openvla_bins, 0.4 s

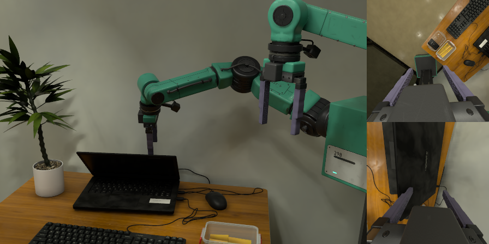R -104 82 1379, 1 85 52, 8 -52 85, 80. L 207 3 880, -1 96 29, -58 -25 78, 80. Camera 669, 1 -96 -29

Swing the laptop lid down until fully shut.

124 191 114 98 126 132 255 128 128 128 128 128 128 255
